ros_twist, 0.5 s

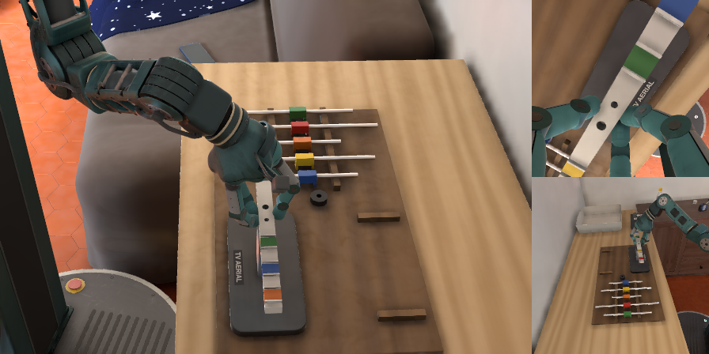R 450 -170 136, 16 2 -99, -96 -24 -16, 15, tips 0 -30 153, 7 4 152, -7 4 153. Camera 596 -924 916, -13 72 -68, 98 20 2

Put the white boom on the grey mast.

twist: {linear: {x: 0.000, y: 0.000, z: -0.004}, angular: {x: 0.00, y: 0.00, z: 0.00}}
gripper: {position: 0.000}
thumb: {thumb_x: 0.000, thumb_y: 0.000, thumb_z: 0.000}
index: {index_x: 0.000, index_y: 0.000, index_z: 0.000}
middle: {middle_x: 0.000, middle_y: 0.000, middle_z: 0.000}
